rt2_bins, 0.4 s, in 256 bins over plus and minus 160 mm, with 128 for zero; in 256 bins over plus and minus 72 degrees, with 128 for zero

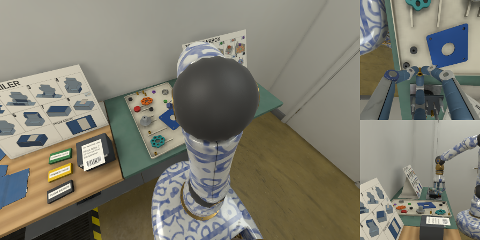R 356 -101 97, 0 1 -100, 89 -46 -1, 8, tips 0 -12 146, 10 6 146, -11 7 146. Base. Camera 7 118 613, 54 -27 -80, -45 -89 0

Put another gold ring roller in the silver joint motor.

0 151 68 150 128 128 154 255 128 128 128 128 128 128 128 128 128 128 128 128
